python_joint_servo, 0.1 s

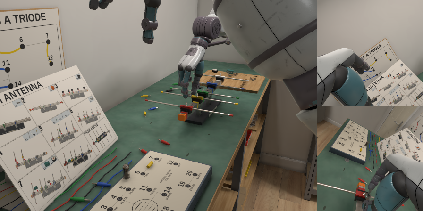R joints 104 30 -98 104 84 -42 -1, 638 115 160, 1 3 -100, 26 97 3, 16, tips 22 33 153, 23 82 155, 9 55 79. L joints 34 58 28 114 69 -78 1, 625 548 453, 42 -7 -91, -89 16 -42, 119, tips 21 14 152, 30 -130 154, 6 -130 154. Torso joints 508. Base. Camera 286 1056 498, 42 -83 -37, -89 -45 0
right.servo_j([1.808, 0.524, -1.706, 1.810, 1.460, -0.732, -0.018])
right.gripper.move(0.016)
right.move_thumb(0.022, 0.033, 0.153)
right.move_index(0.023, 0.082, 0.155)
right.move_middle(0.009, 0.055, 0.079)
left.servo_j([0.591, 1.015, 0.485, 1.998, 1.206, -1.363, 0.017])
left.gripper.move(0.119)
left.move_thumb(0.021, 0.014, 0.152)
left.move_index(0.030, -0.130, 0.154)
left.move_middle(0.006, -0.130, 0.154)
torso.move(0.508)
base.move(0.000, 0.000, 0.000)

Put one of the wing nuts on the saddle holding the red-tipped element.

right.servo_j([1.798, 0.495, -1.711, 1.791, 1.425, -0.721, 0.016])
right.gripper.move(0.000)
right.move_thumb(0.023, 0.043, 0.150)
right.move_index(0.024, 0.071, 0.152)
right.move_middle(0.009, 0.055, 0.078)
left.servo_j([0.590, 1.014, 0.486, 2.001, 1.206, -1.363, 0.019])
left.move_thumb(0.021, 0.013, 0.152)
